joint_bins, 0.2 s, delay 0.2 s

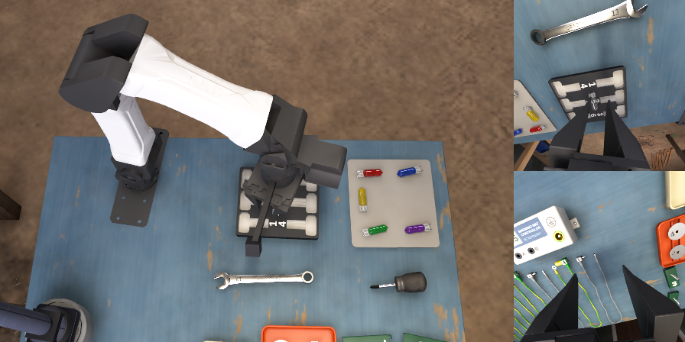R joints 0 26 75 81 90 1, 397 -296 115, -2 0 -100, 1 100 0, 75. L joints 5 -1 118 63 95 79, 308 250 61, 0 10 -100, -96 28 3, 27. Camera 346 -56 989, -7 37 -93, 99 16 -1

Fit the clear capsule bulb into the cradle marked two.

128 128 128 128 128 128 255 128 129 131 125 132 158 89
